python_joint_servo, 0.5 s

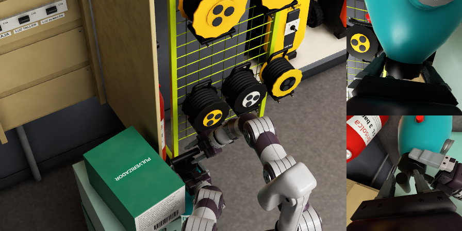R joints 9 65 13 68 -109 -41 13, 618 -140 536, 34 57 -75, -91 0 -42, 49. L joints -42 91 14 51 49 -59 -18, 607 -109 471, 97 -1 -25, 1 100 0, 93. Torso joints 419. Camera -488 491 2363, 56 -28 -78, -47 -88 -2
right.servo_j([0.161, 1.135, 0.222, 1.192, -1.900, -0.711, 0.236])
right.gripper.move(0.049)
left.servo_j([-0.729, 1.595, 0.239, 0.895, 0.847, -1.022, -0.311])
left.gripper.move(0.093)
torso.move(0.419)

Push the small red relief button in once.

right.servo_j([0.302, 1.165, 0.203, 1.168, -1.948, -0.796, 0.265])
left.servo_j([-0.725, 1.597, 0.242, 0.896, 0.841, -1.016, -0.300])
left.gripper.move(0.084)
